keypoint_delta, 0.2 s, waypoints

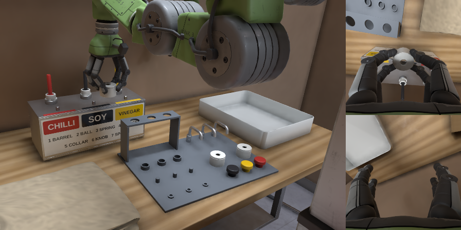R 73 244 1232, 0 100 0, -98 0 -22, 126, tips 18 -74 147, 18 74 147, -18 74 147, -18 -74 147. L -167 276 833, 0 100 0, -77 0 -64, 25, tips 19 20 146, 18 -21 146, -18 -21 146, -18 22 145. Base. Camera 501, 3 39 92, 100 -6 0

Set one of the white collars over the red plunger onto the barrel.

R500500500500501500500501500 L464487512513499506483500494t499481492i500529487m500529487r500471487 B500500500
